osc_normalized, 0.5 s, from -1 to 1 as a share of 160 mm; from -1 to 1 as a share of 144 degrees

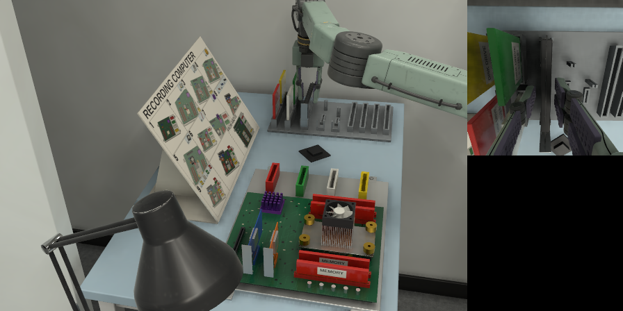R 713 -415 76, 0 0 -100, -100 -1 0, 28. Base. Camera 509 1024 809, 24 -81 -54, -97 -25 -5

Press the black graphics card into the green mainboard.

[0.001, 0.004, -0.036, 0.000, 0.000, 0.000, 1.00, 0.000, 0.000, 0.000]
